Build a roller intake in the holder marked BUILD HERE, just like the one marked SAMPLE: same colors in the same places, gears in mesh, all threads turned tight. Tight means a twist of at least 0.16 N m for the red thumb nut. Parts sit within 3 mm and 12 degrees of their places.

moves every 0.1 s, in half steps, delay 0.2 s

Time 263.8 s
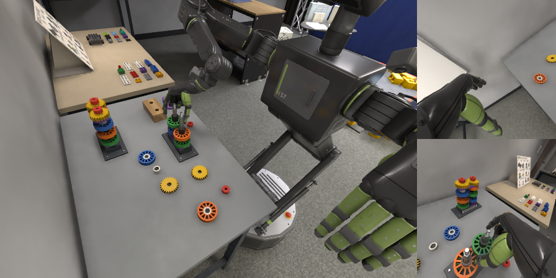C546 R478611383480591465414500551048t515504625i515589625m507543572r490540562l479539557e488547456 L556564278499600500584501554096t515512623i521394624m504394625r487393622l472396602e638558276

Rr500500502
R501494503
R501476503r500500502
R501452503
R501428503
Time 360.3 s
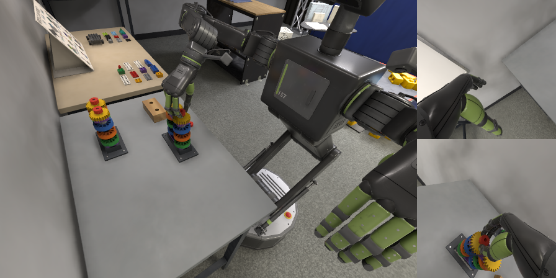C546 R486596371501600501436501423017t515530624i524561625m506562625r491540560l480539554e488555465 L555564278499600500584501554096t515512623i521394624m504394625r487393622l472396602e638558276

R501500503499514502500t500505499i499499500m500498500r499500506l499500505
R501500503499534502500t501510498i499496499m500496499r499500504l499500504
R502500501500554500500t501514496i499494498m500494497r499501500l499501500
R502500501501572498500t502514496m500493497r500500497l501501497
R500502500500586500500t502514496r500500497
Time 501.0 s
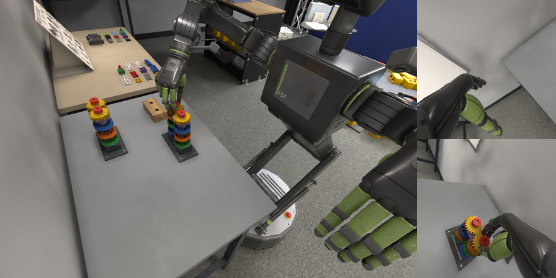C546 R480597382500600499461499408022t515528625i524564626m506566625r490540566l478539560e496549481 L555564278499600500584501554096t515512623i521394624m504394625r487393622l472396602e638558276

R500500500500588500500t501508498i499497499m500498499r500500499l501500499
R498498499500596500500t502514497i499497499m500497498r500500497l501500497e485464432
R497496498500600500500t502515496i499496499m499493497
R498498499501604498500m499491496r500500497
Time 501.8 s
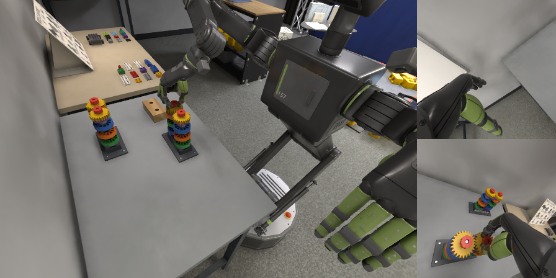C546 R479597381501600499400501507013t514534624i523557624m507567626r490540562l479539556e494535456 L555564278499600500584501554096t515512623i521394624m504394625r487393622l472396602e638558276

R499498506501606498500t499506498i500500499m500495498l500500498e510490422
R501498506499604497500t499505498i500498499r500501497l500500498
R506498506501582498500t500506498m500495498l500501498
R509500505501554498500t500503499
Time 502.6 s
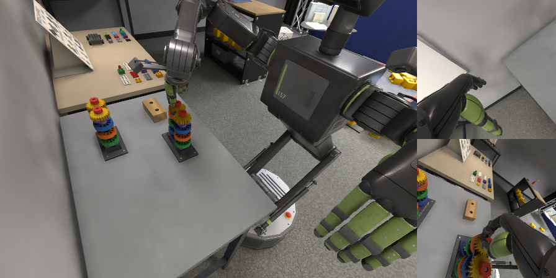C546 R478597382499600500480500598003t517541622i523555623m507564625r490541557l479541551e496532430 L555564278499600500584501554096t515512623i521394624m504394625r487393622l472396602e638558276

R506500501497558498500
R503498502500496500500m499493498
hold
Rt499503500i500498500
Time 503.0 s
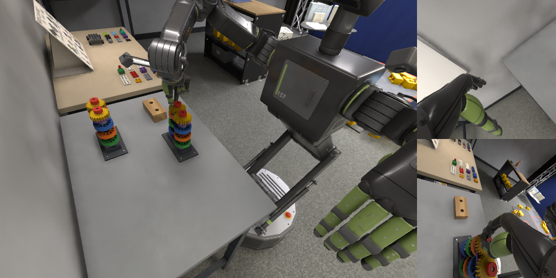C546 R477597383499600500513500599001t517542621i523554624m507563625r490543556l478542551e495533428 L555564278499600500584501554096t515512623i521394624m504394625r487393622l472396602e638558276

hold
R504498500498498499500m499495498
R502498501500500500500t499504499i500497499m499494498
hold
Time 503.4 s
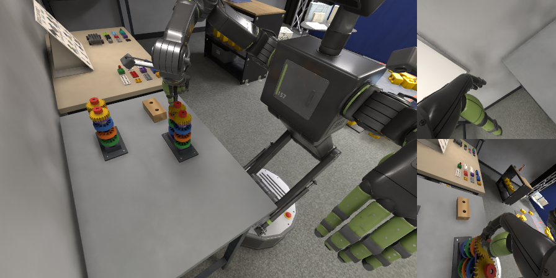C546 R477597383499600501499499600000t518543622i523554624m507560625r490543556l478542551e496533428 L555564278499600500584501554096t515512623i521394624m504394625r487393622l472396602e639558276

Rt499504498
Rt499504498i499496499m499494498
hold
R504498500498496499500t499501500i499499500m500497499r500500501l500500501
R507498500497490498500t498492502i500507501m500503500r500497503l501498503e506490501
R508500498497466498500t498484503i501513501m500509501r500497506l501498505e514476504
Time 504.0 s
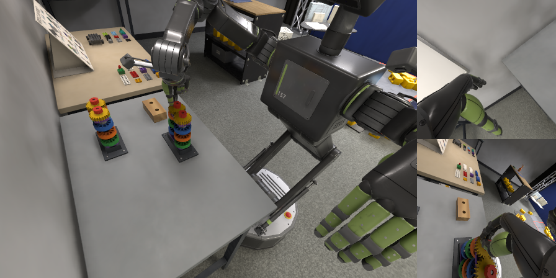C546 R477597383499600502499498600000t517544622i523554624m506558625r490543556l478542551e496533428 L555564278499600500584501554096t515512623i521394624m504394625r487393622l472396602e638558276

R509500496498438499500t497482503i501513501m500510501r500499505l501498507
R508500495498416499500t495479502r500500504l500499506
R506500499499404497500t495485501m500503500r500500502e502484546
R503500502500400500500t498494500r500500502
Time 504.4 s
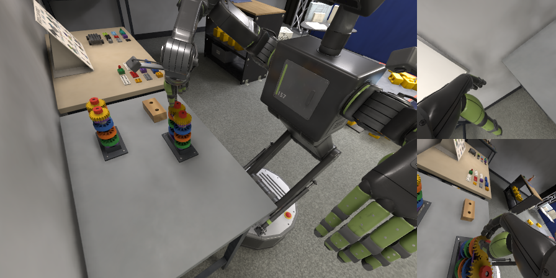C546 R478597382499600501475499597016t519534624i524565625m506566625r490540561l479539555e498529429 L555564278499600500584501554096t515512623i521394624m504394625r487393622l472396602e638558276

R503498502500402500500t500501500r500500502
R503498502500430500500t501504500r500500502
R503498502499470502500r500500502
Rt500502500
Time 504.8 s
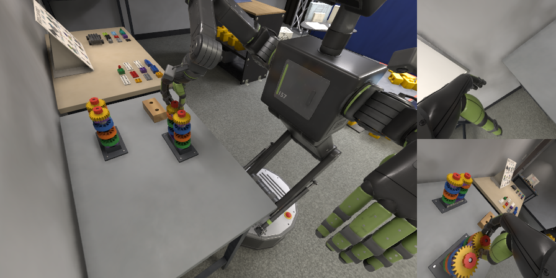C546 R479597382500600501417499556032t514521625i524568626m506569626r490541564l478539559e497527441 L556564278499600500584501554096t515512623i521394624m504394625r487393622l472396602e638558276

Rt500501500
Rt500503500i500496500m500497500
Rt500505500i500493500m500495500
R500498504498502499500t500505500m500495500
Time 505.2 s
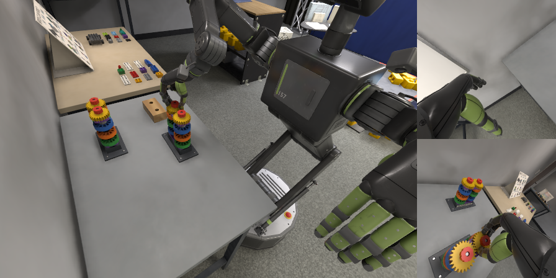C546 R479597382499600500410499544029t515525625i524568626m506569626r490540566l479539559e497527444 L556564278499600500584501554096t515512623i521394624m504394625r487393622l472396602e638558276

Rt500505500i500493500m500494500
R501500503500502500500t500500499i500493500m500499500
R502500501500504500500i500493499m500500499
Rt501510498i499496498m500495498
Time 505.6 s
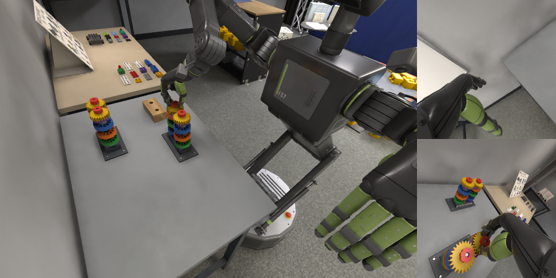C546 R479597382499600500411499545019t515528625i524562626m506564626r490540566l479539559e497527445 L556564278499600500584501554096t515512623i521394624m504394625r487393622l472396602e638558276

R501498503500502500500t502521494i498494497m500490496r500500497l501501498
R500498504500502500500t502522494i498492496m500489496
R501498503500508500500t501519494i498491496m499488495r500500497l501500497
R501498503500516500500r500500497l500500498
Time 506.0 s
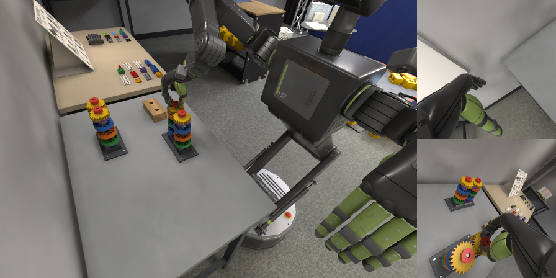C546 R479597382499600500412499547015t515531624i524557625m506564626r490540565l479539559e497527444 L556564278499600500584501554096t515512623i521394624m504394625r487393622l472396602e638558276

R501498503500520500500l500500498
R501498503500524500500i498493498r500500497l500500498
R499498502500526500500
R501498503500526500500t504519494i499494498m500487495r500500497l500501498e505496480
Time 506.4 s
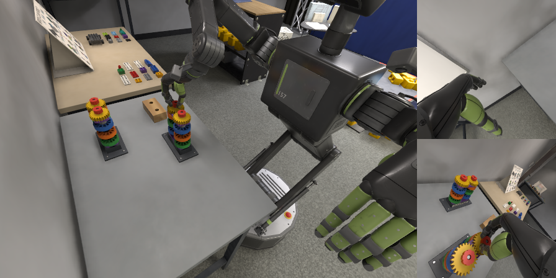C546 R479597382499600500417499555013t514532624i524555624m506564626r490540561l479540556e497527442 L556564278499600500584501554096t515512623i521394624m504394625r487393622l472396602e638558276

R501498503498526499500t505522492i499493497m500485494l500501498
R501498503498526499500t506525491i498492497m500484493r500501497l500501498
R500498504500526500500t507526490i498492497m499482492l500501498
R501498503500526500500t508526490i498493497
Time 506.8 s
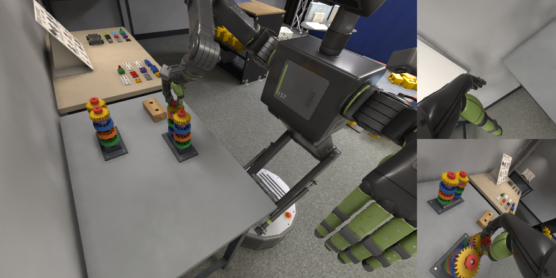C546 R479597382500600500429500571012t512532624i524554624m506564626r490540559l479540553e498527437 L556564278499600500584501554096t515512623i521394624m504394625r487393622l472396602e638558276

R502498504500526500500t509528489i498492497m499481491r499501499l500501499
R502498504500526500500t510527489
R502498504500522500500
R502498504500514500500i499494497m497480491r500502499
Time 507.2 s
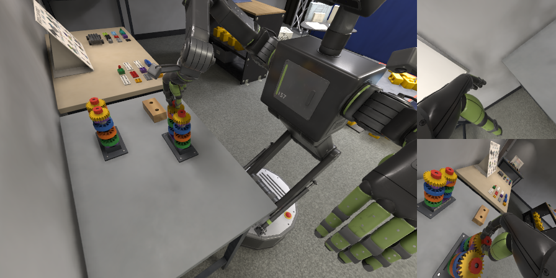C546 R478597382500600500444499583011t511532624i523553624m506565626r490541557l478541551e498528434 L555564278499600500584501554096t515512623i521394624m504394625r487393622l472396602e638558276

R502498504498510499500
R502498504498510499500t512527489m497479490
R502498504500510500500
R502498504500510500500i499496499
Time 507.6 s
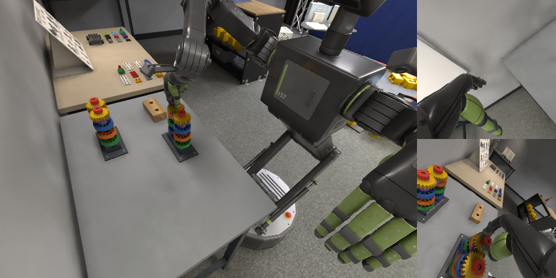C546 R478597382500600500454499589010t511533623i523552623m506565626r490543556l478542551e498529432 L556564278499600500584501554096t515512623i521394624m504394625r487393622l472396602e638558276

R502498504498510499500
R502498504498510499500
R501498503500500500500
hold
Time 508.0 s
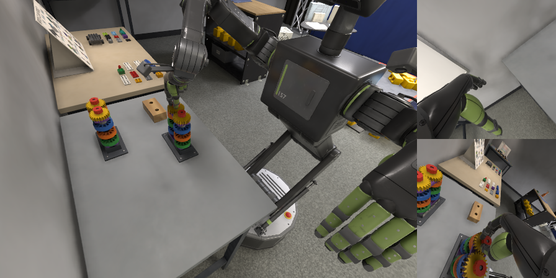C546 R478597382499600500460499592010t512533623i523552624m505565626r490543556l478542551e498529431 L556564278499600500584501554096t515512623i521394624m504394625r487393622l472396602e638558276

hold
hold
hold
hold
